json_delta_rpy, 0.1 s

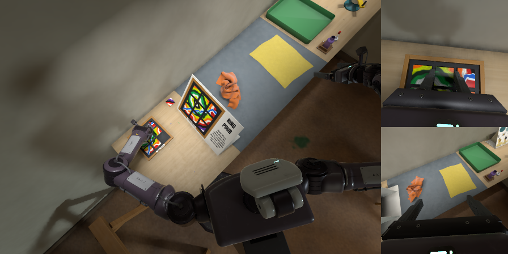R 486 -546 442, 68 6 -73, 11 -99 2, 110. L 573 413 30, 42 24 -88, 51 -86 1, 47. Base. Camera 107 155 1251, 32 -3 -95, -24 -97 -5

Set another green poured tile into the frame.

{"left": {"grip": 0.56}}
